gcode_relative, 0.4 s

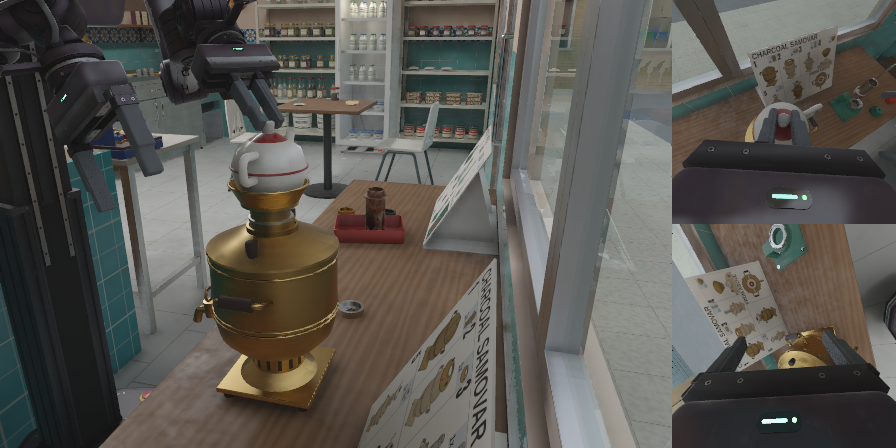R 521 -255 371, 49 -7 -87, -86 12 -50, 110. L 573 -56 419, 70 -25 -66, -34 -94 0, 19. Base. Camera 989 -625 522, -45 83 -34, 88 48 0

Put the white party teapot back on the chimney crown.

T2 G91 G1 X0.0 Y0.0 Z0.0 A0.0 B0.0 C0.0 S41.9
